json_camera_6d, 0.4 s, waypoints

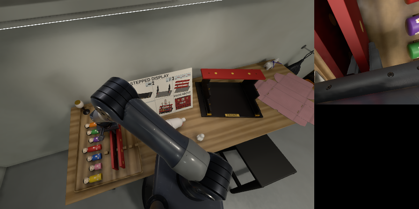R -280 175 807, 0 55 84, -97 21 -14, 12. Base. Head 6 57. Camera 824, 0 -54 -84
{"arm": {"position": [-0.280, 0.175, 0.807], "rotation": [0.249, 0.810, -0.532, -0.969, 0.208, -0.136], "gripper": 0.012}, "base": [0.000, 0.000, 0.000], "head": [0.105, 0.995]}

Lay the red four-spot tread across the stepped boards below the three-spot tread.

{"arm": {"position": [-0.258, 0.090, 0.691], "rotation": [0.288, 0.810, -0.512, -0.958, 0.243, -0.154], "gripper": 0.000}, "base": [0.000, 0.000, 0.000], "head": [0.104, 0.995]}
